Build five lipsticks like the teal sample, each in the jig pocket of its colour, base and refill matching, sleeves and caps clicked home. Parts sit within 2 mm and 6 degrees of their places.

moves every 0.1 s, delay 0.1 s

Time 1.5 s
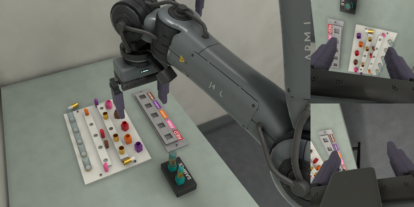C543 R525604465500600500590500544094e599556413 L492607361500600500410500456094e546561291

hold
B502499503
B506497510
B512493519
B518490529
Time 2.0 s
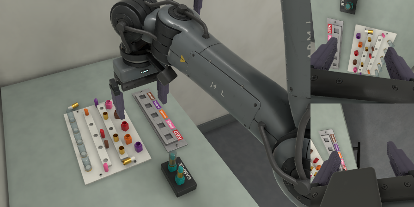C543 R523604466500600500589500546094e598556415 L492607361500600500411500454094e547561292

B523487538
B529485546
B534482553
B538480560
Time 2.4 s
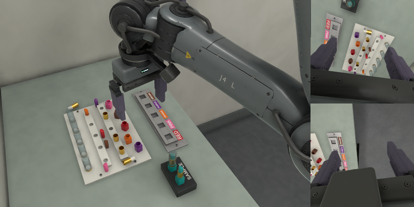C543 R509604469500600500582500557094e591556426 L491607361500600500418500443094e554561299

B541479566
B544478571
B547477575
B549476578
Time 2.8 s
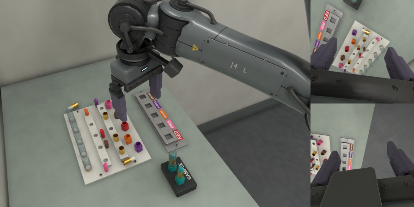C543 R485604471500600500569500573094e575556446 L490607362500600500431500427094e564561313

B550475579
B549475579
B549476578
B548477576
